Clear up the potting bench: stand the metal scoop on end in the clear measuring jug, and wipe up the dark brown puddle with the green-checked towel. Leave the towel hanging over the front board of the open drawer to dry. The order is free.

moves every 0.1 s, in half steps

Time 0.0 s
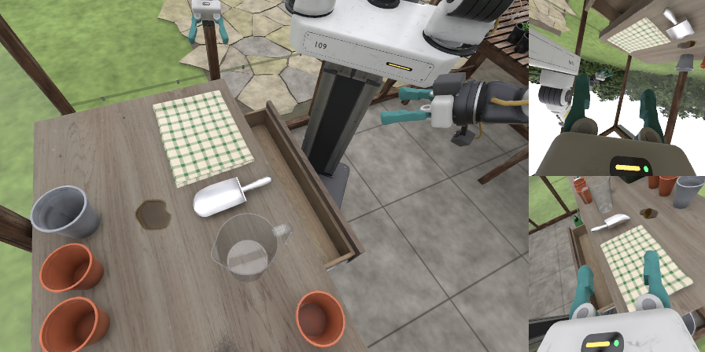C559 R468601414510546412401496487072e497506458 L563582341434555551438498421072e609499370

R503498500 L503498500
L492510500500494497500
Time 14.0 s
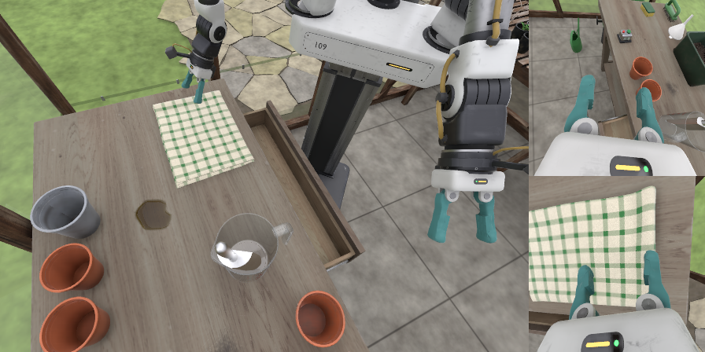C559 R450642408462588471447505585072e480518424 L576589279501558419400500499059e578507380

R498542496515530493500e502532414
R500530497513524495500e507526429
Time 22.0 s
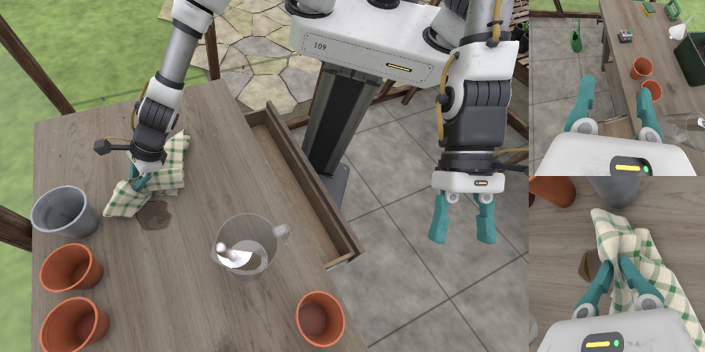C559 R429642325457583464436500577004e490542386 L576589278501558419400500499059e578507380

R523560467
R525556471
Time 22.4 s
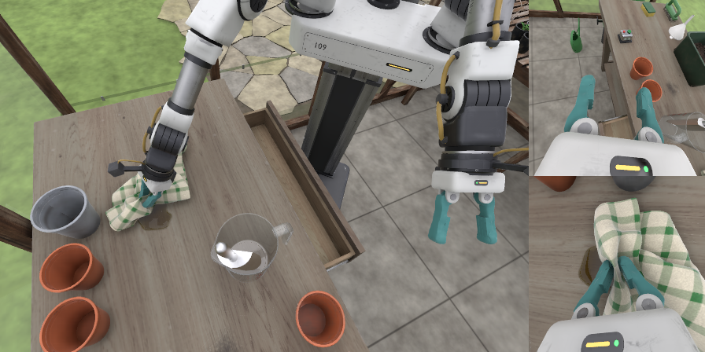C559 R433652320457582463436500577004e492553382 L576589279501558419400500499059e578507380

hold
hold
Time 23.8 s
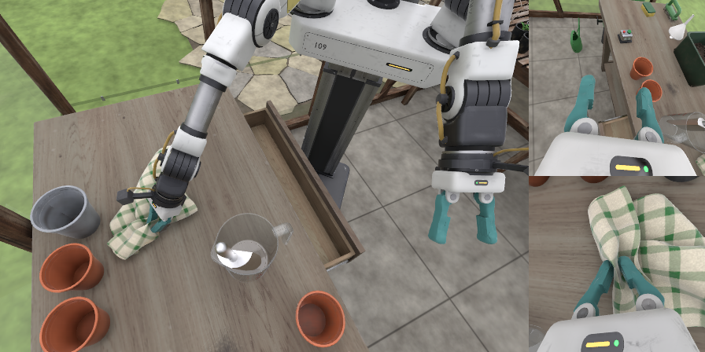C559 R441653304456582464436500577004e497565378 L576589279501558419400500499059e578507380

R542502468
R543502475
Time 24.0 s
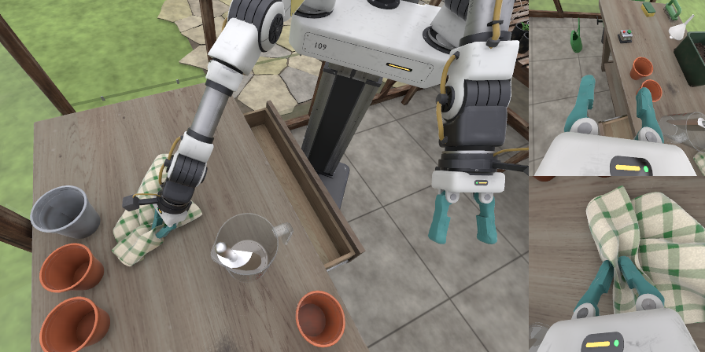C559 R445653301456582464436500577004e499566377 L576589279501558419400500499059e578507380

R541502484
R537502499
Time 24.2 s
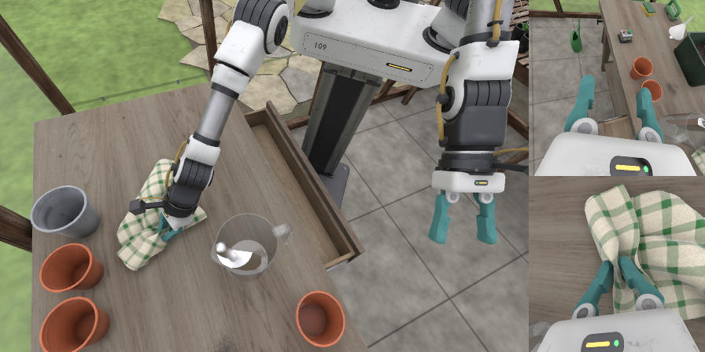C559 R448653300456582463436500577004e502566376 L576589279501558419400500499059e578507380

R529502514
R512502531
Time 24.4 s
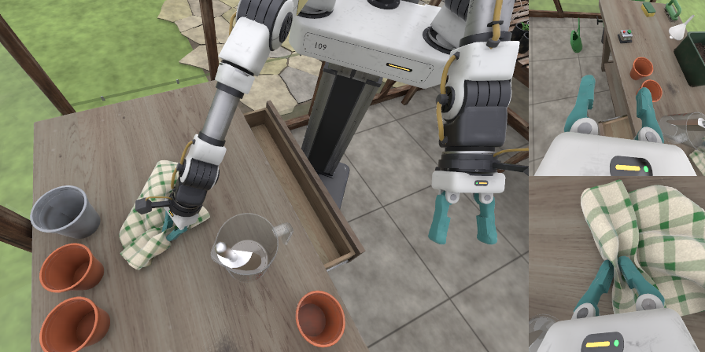C559 R450654301456582463436500576004e503563375 L576589278501558419400500499059e578507380

R498500540
R484500546
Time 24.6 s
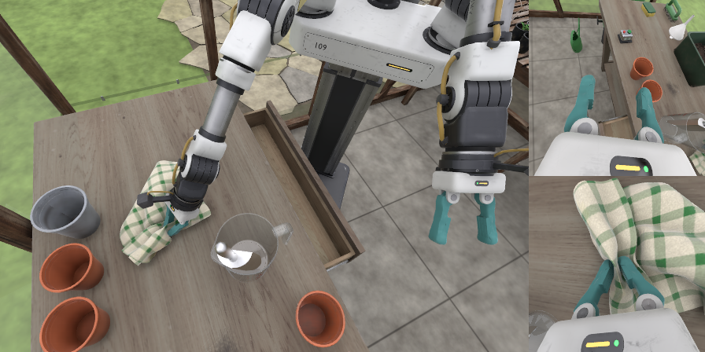C559 R450654305456582463435500576004e504560374 L577589278501558419400500499059e578507380

R477500547
R473502546
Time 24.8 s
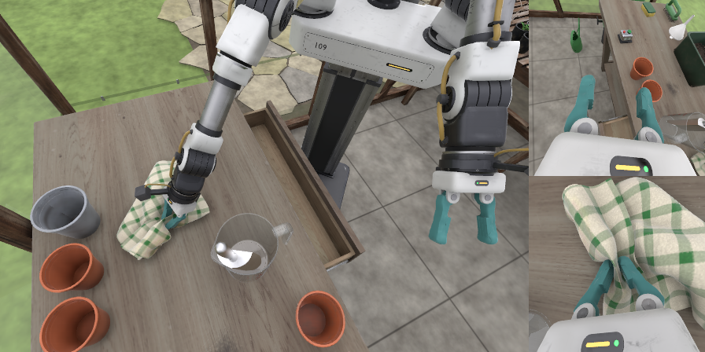C559 R447654309457582463435500576004e503557375 L577589278501558419400500499059e578507380

R468500545
R467502543
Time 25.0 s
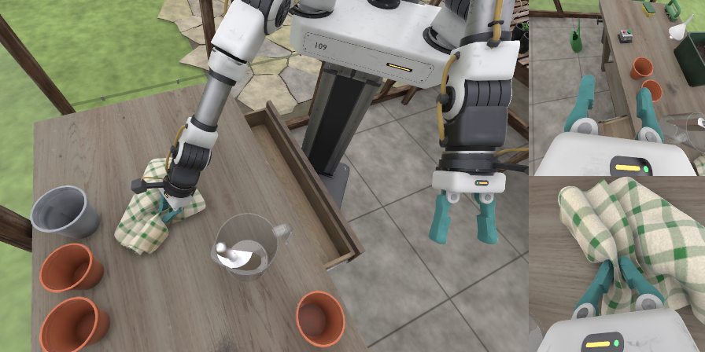C559 R444654313457582463435500576004e501556376 L577589278501558419400500499059e578507380

R464502540
R463502536
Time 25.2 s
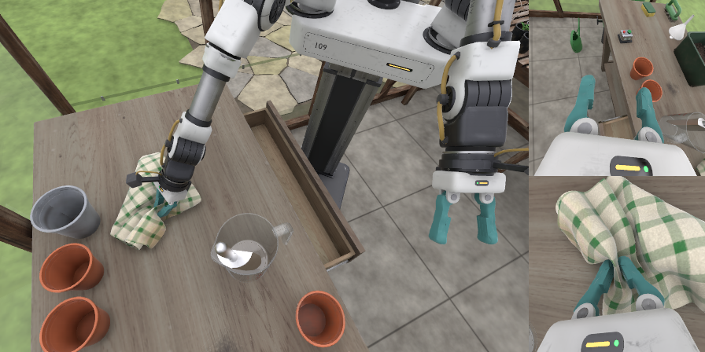C559 R441654316457582463435500576004e499555377 L577589278501558419400500499059e578507380

R461502529
R464502518
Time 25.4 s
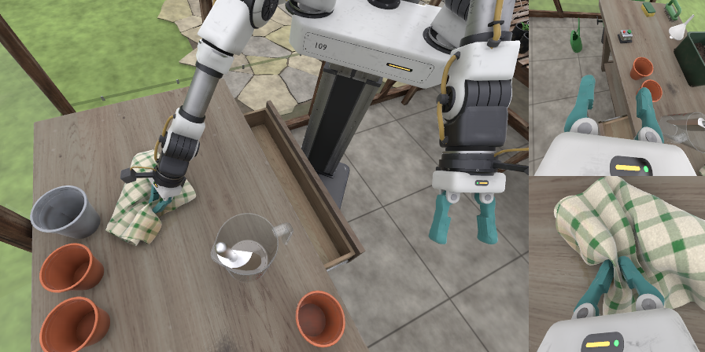C559 R437654319457582463435500576004e496555379 L577589279501558419400500499059e578507380

R469502506
R481502488
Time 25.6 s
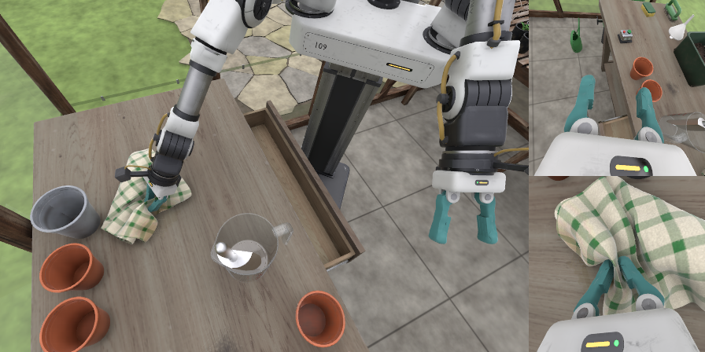C559 R434654319457582463435500576004e493556381 L577589279501558419400500499059e578507380

R495502473
R511502463
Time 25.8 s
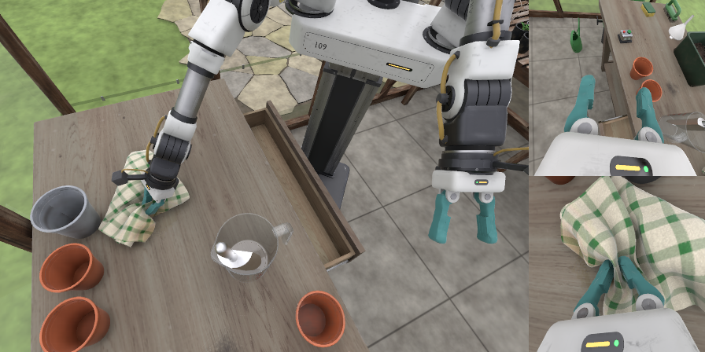C559 R434655316457582464436500577004e492559382 L576589279501558419400500499059e578507380

R522502457
R530500454
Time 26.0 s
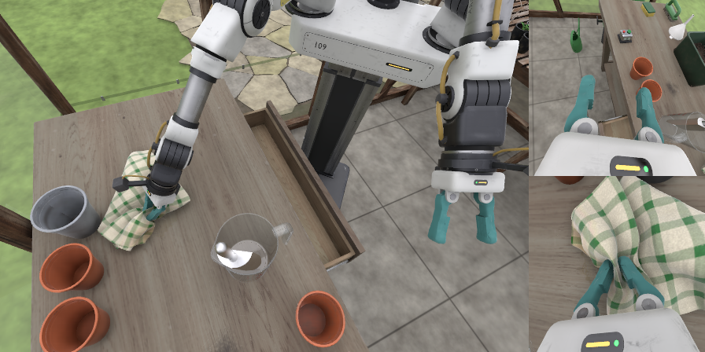C559 R436655312456582464436500576004e493561381 L576589279501558419400500499059e578507380

R536500454
R539500457
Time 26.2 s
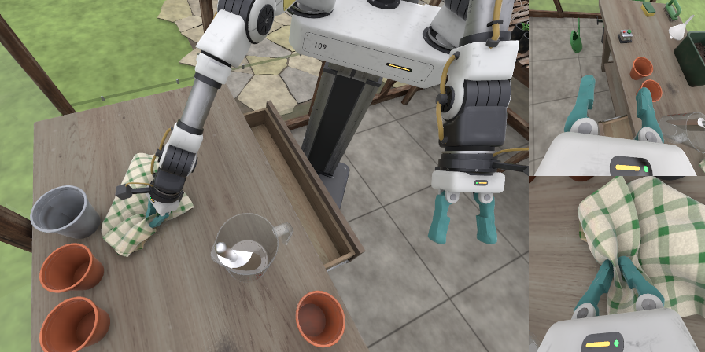C559 R439655308456582464436500576004e495564380 L576589279501558419400500499059e578507380

R543502458
R544502459
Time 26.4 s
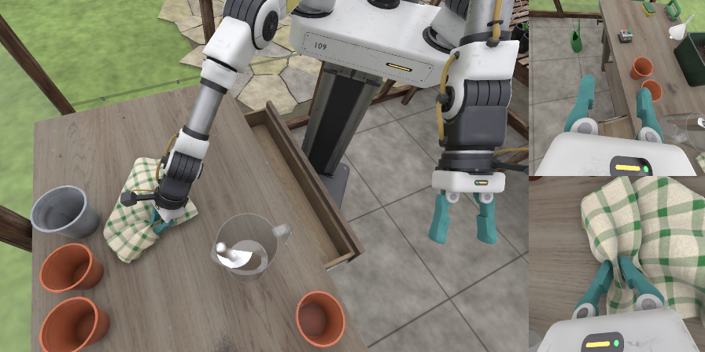C559 R442655304456582464436500577004e497566379 L576589279501558419400500499059e578507380

R546502461
R546502464
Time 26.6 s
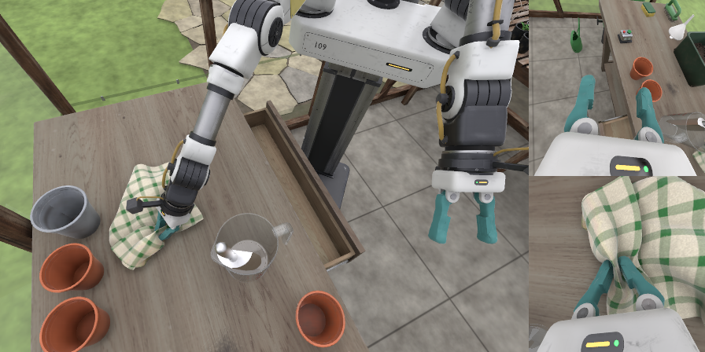C559 R446655301456582464436500576004e499569378 L576589279501558419400500499059e578507380

R546502466
R546502472
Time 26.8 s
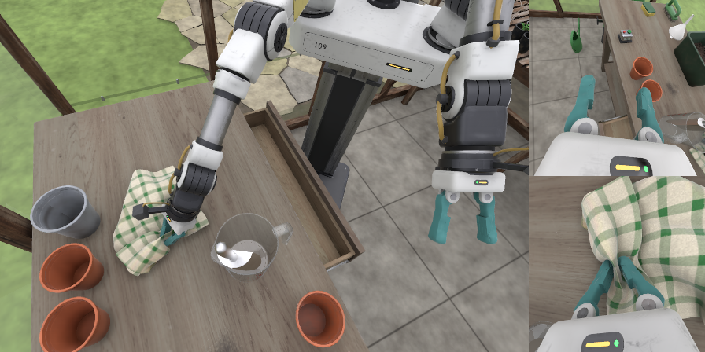C559 R450655297456582464436499577004e502571377 L576589279501558419400500499059e578507380

R542502479
R529502487
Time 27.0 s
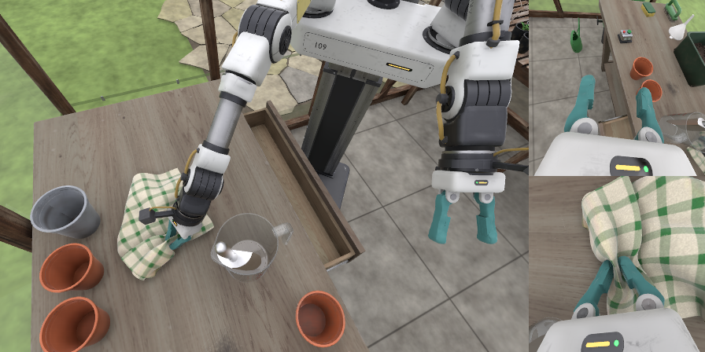C559 R453655296456582463436500576004e504571376 L576589279501558419400500499059e578507380

hold
hold
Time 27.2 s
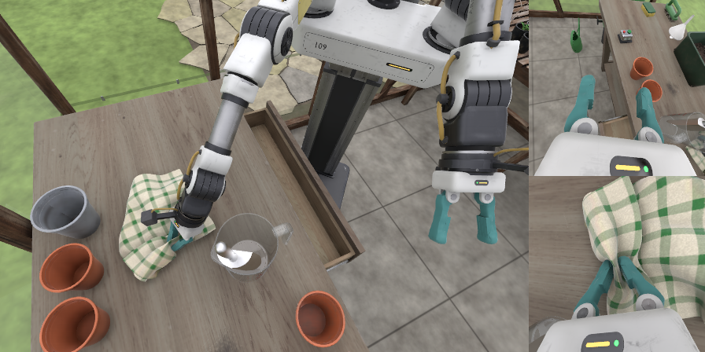C559 R454655295456582463436500576004e505572376 L576589279501558419400500499059e578507380

hold
R507496501
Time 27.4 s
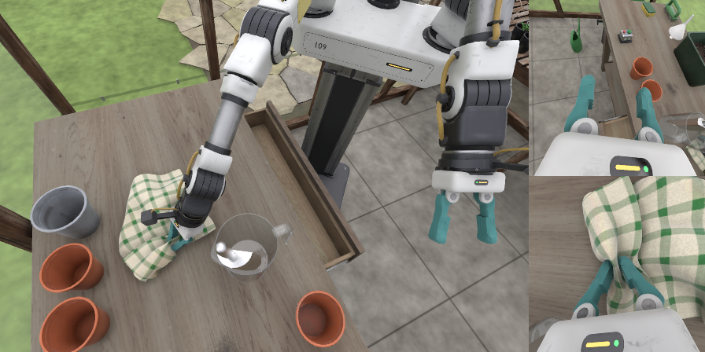C559 R454655295456582463436500576004e505572376 L576589279501558419400500499059e578507380

R511470505
R514438511
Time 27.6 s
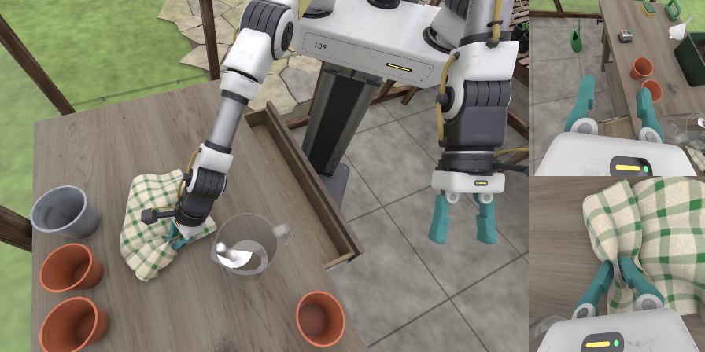C559 R454654295456582463435500576004e505569375 L576589278501558419400500499059e578507380

R516404521499498499500
R520388531500496500500
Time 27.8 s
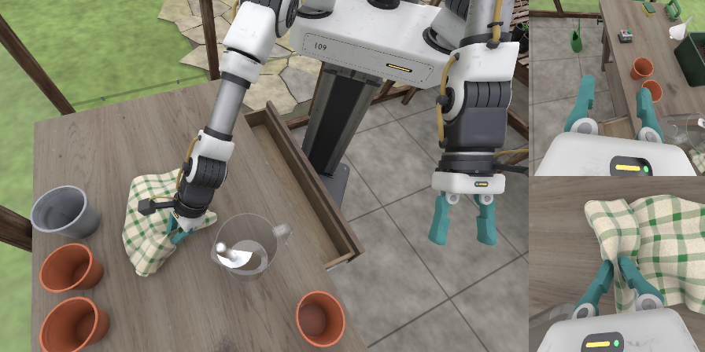C559 R456643297457582462435501576004e505556374 L576589278501558419400500499059e578507380

R528384540500490500500
R532390547501484499500 L503498503
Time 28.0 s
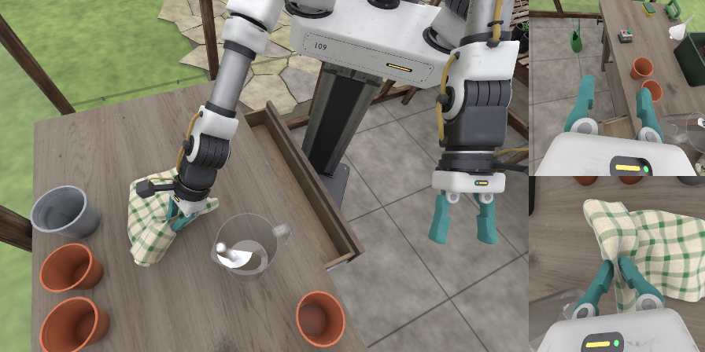C559 R458632301458582461432501573004e507542375 L576589279501558419400500499059e578507380

R537398560503478497500
R542408566506474497500
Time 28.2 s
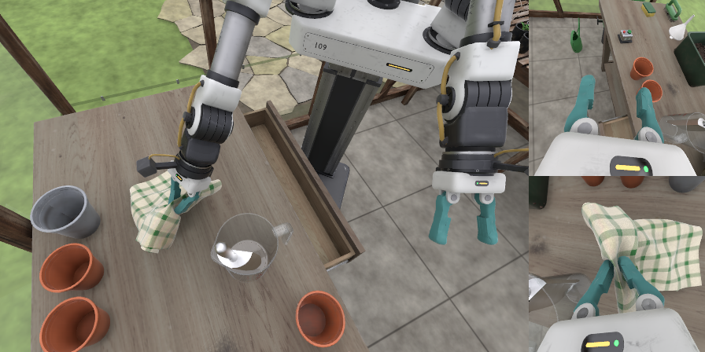C559 R461623307462582458427501568004e508530379 L577589278501558419400500499059e578507380

R544414573506470497500
R548414574506466497500
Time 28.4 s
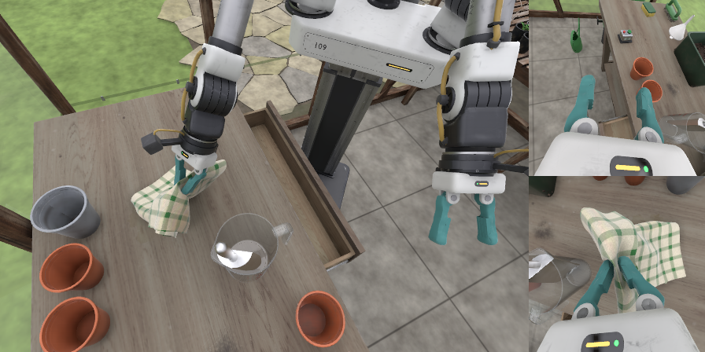C559 R465615314467583456421500561004e508519386 L577589278501558419400500499059e578507380

R551418574506464497500
R555420575506464497500
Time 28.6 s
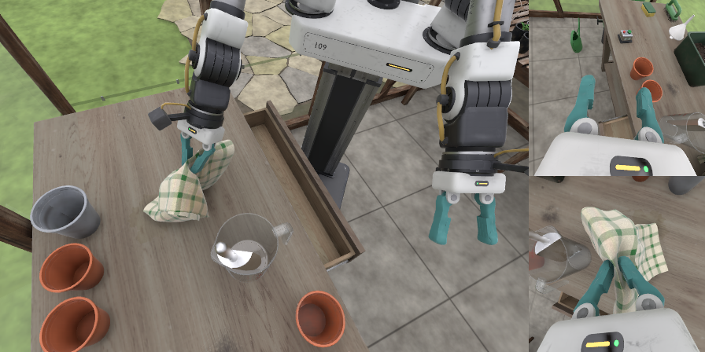C559 R470607321472584454414500551004e507510395 L577589278501558419400500499059e578507380

R562426571506462497500
R572430566506460497500
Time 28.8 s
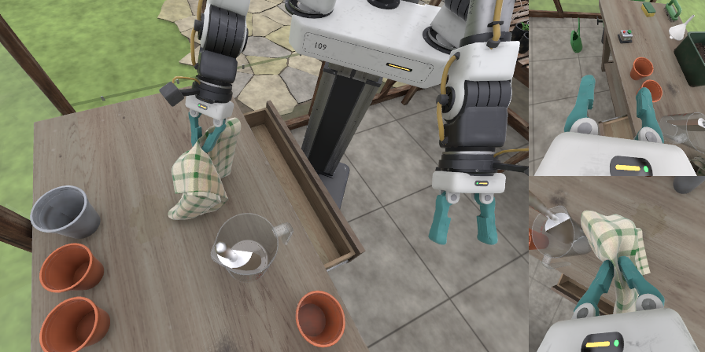C559 R476600328479585452409500540004e505504406 L577589278501558419400500499059e578507380

R580442558507458498500
R589452549507458498500e481482590
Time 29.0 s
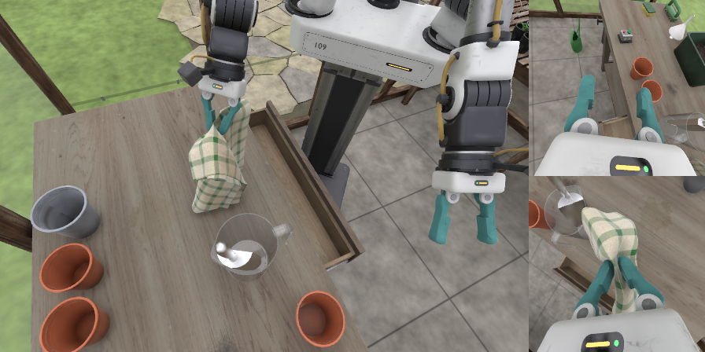C559 R484595334485586452404499528004e505500415 L576589278501558419400500499059e578507380

R596462542506456497500e472494578
R600468535506456497500e465506569
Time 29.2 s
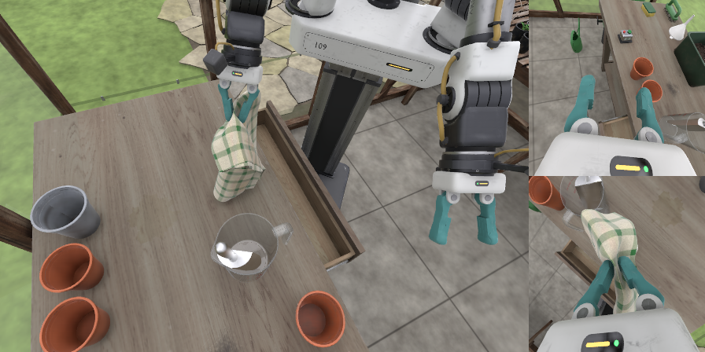C559 R493592338493587452401499514004e503498423 L577589278501558419400500499059e578507380

R604478527506456497500e461514549 L500498503
R608486520506458500500e454526534
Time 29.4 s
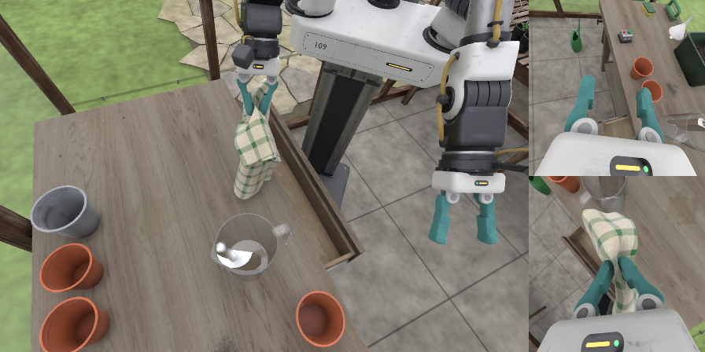C559 R503590341499588453400500501004e501499429 L576589278501558419400500499059e578507380

R612490516504458498500e452530515
R615494513504458498500e462526497
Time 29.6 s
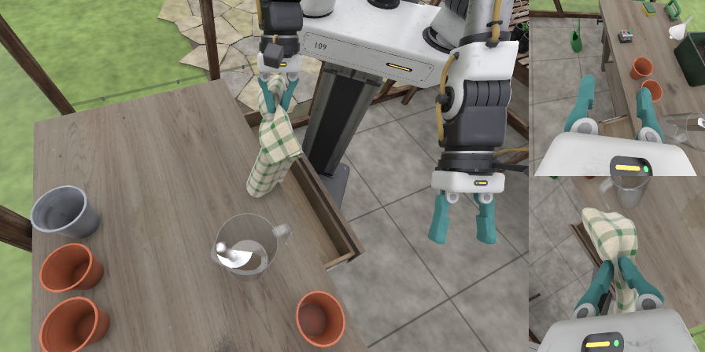C559 R513590342506589455401500487004e497501430 L576589278501558419400500499059e578507380

R616496512504458498500e473520482
R612496513506460500500e471526472
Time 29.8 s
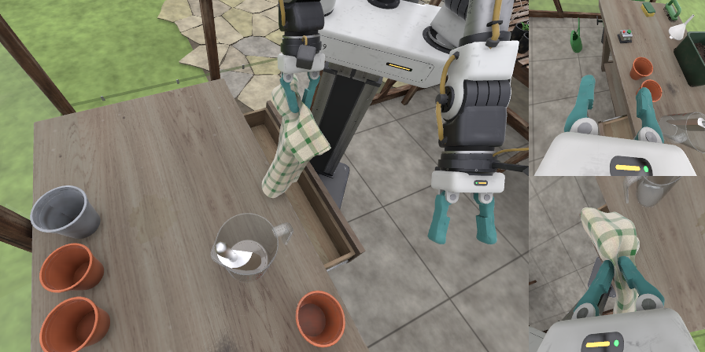C559 R521590343510590457403500477004e494503429 L576589278501558419400500499059e578507380

R594496512503466500500e474526472
R572496508503474500500
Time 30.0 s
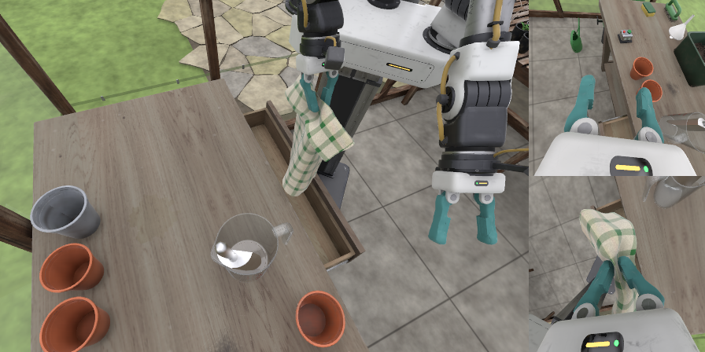C559 R533590344516590460407500464004e492505426 L576589278501558419400500499059e578507380

R541498506501484499500
hold
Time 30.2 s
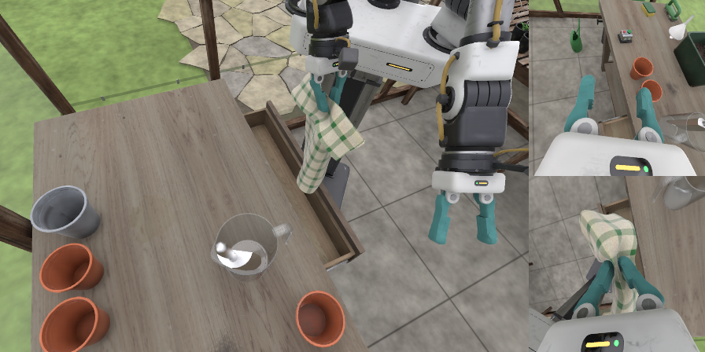C559 R536590345517591462408501460004e491506424 L576589278501558419400500499059e578507380

hold
hold
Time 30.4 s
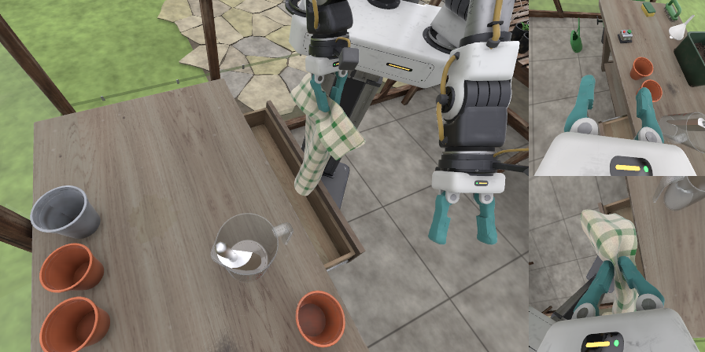C559 R536590345518591462409501459004e491506424 L576589278501558419400500499059e578507380

hold
hold
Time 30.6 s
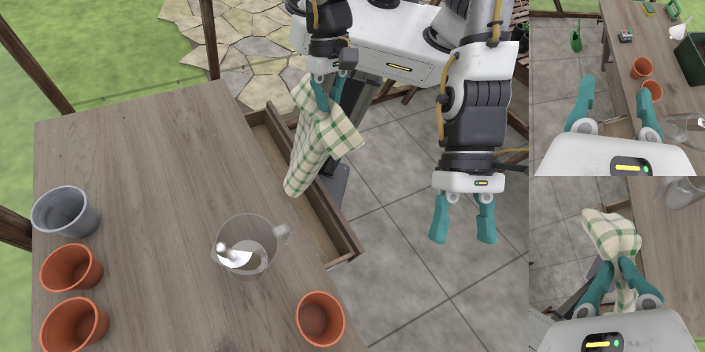C559 R536590345518591462409501459004e491506424 L576589278501558419400500499059e578507380

hold
hold
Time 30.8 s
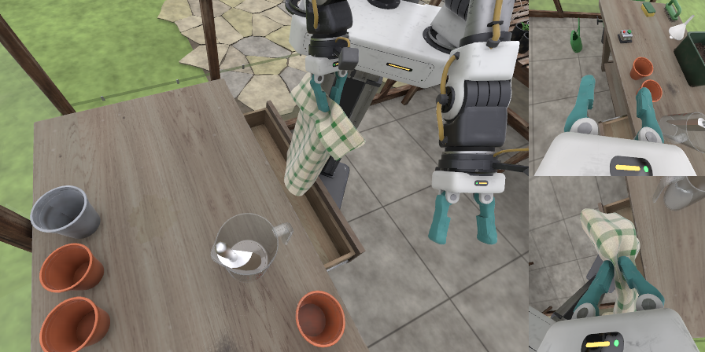C559 R536590345518591462409501459004e491506424 L576589278501558419400500499059e578507380

hold
hold
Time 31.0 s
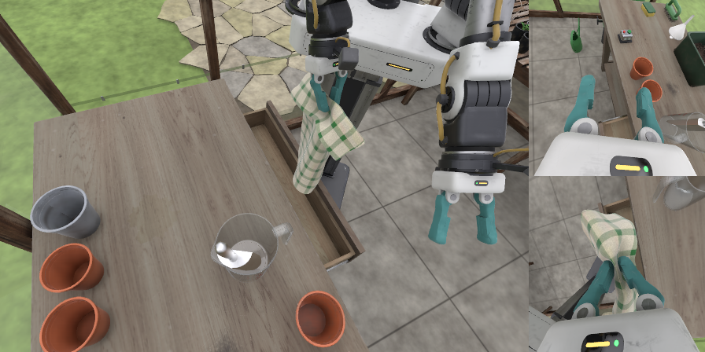C559 R536590345518591462409501459004e491506424 L576589278501558419400500499059e578507380

hold
hold
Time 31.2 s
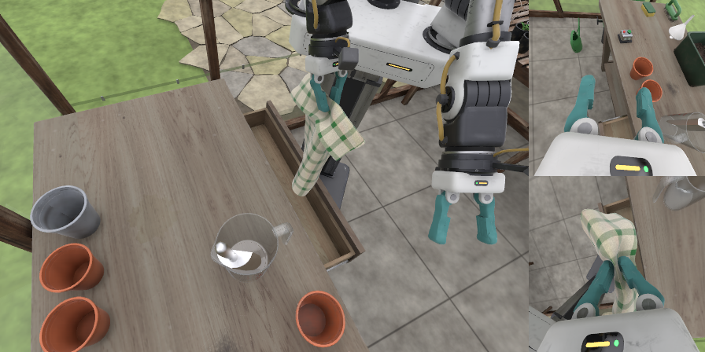C559 R536590345518591462409501460004e491506424 L576589278501558419400500499059e578507380

hold
hold
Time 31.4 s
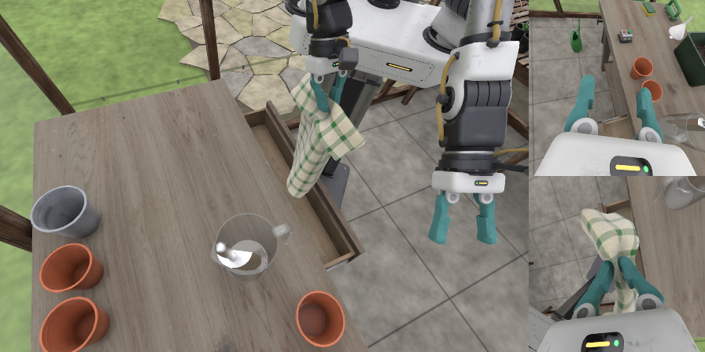C559 R536590345518591462409501460004e491506424 L576589278501558419400500499059e578507380

hold
hold
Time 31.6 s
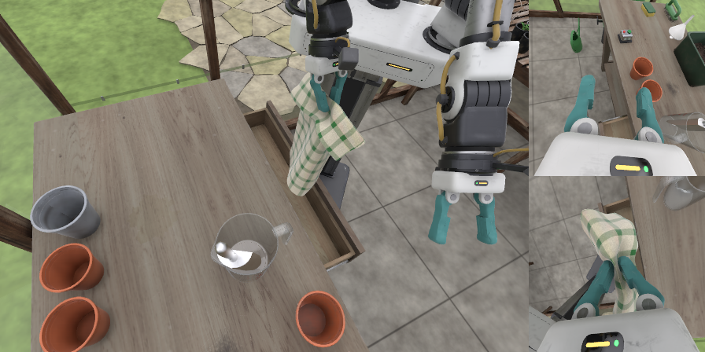C559 R536590345518591462409501460004e491506424 L576589278501558419400500499059e578507380

hold
hold
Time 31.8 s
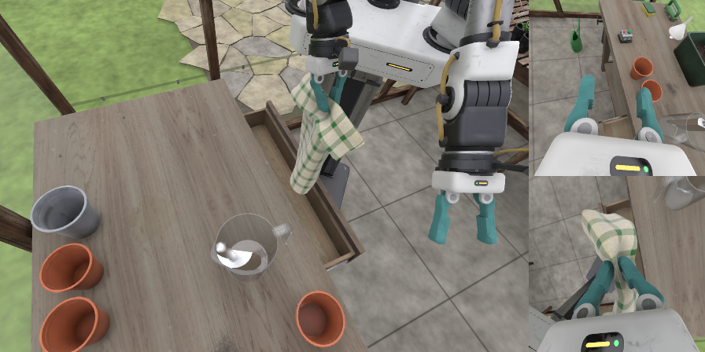C559 R536590345518591462409501460004e491506424 L576589278501558419400500499059e578507380

hold
hold
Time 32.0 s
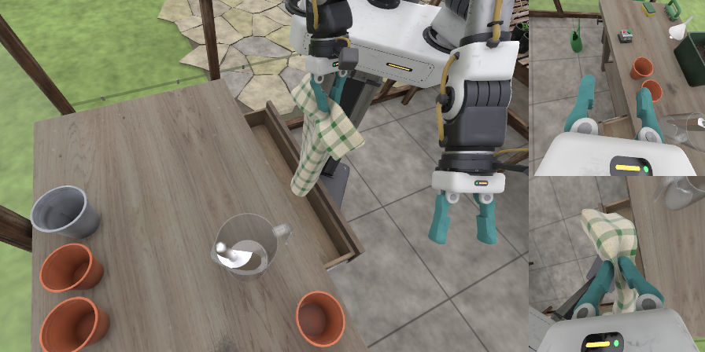C559 R536590345518591462409501460004e491506424 L576589278501558419400500499059e578507380

hold
hold
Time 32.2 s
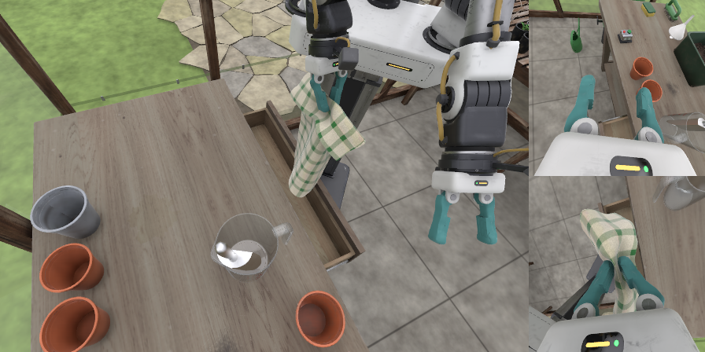C559 R536590345518591462409501460004e491506424 L576589278501558419400500499059e578507380

hold
hold
